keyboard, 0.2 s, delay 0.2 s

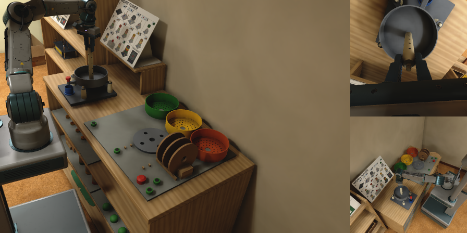R -379 679 1540, 0 100 1, -91 0 40, 23. Camera 942, 6 57 82, 99 -11 0

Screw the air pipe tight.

> z21
